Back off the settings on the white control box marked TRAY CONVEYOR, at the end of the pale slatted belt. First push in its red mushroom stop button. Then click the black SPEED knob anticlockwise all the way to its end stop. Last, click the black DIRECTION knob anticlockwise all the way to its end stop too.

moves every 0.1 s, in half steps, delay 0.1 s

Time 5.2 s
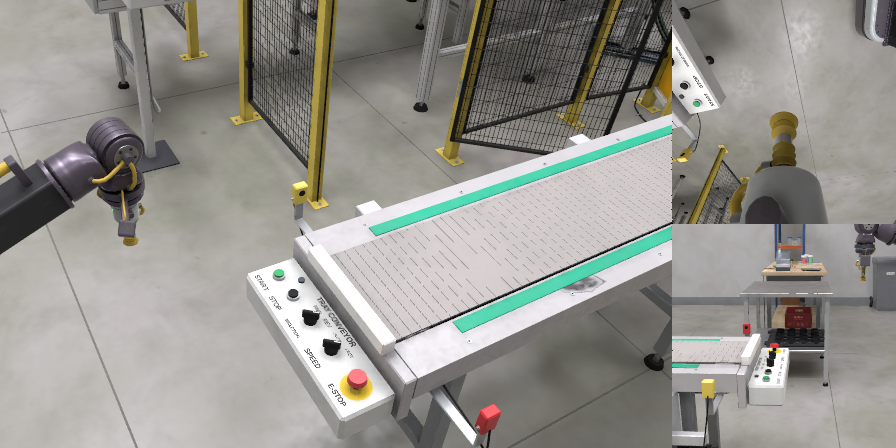C541 R432695458500600500414500449040e414655443

hold
R513504499500494500500
R535512500500486500500
R566520501500476500500
R589528501500468500500
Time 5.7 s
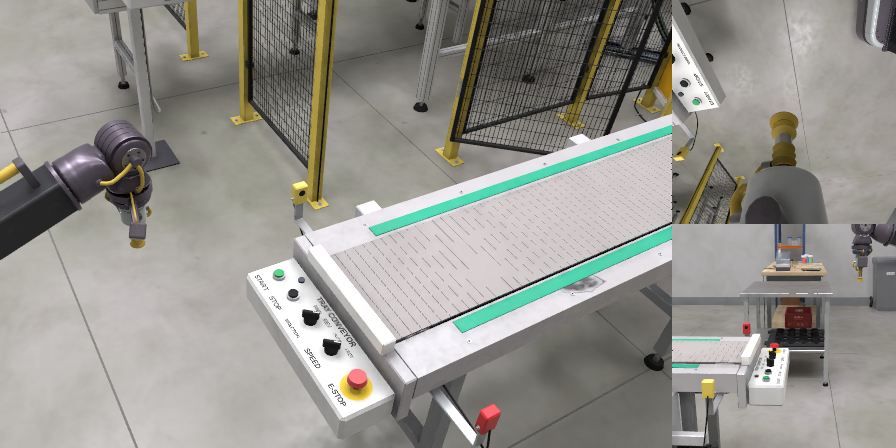C541 R436697458500600500417500444040e416656443

R602532500500462500500
R605536501500460500500
R604536499500460500500
R602536500500460500500
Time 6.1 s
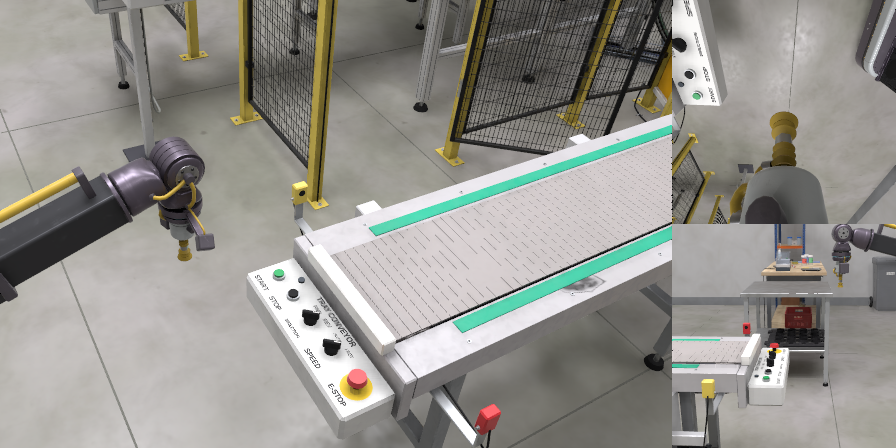C541 R456703459500600500434500425040e434661445

R602540500500460500500
R600540501500460500500
R601544499501460497500
R599544500501460497500
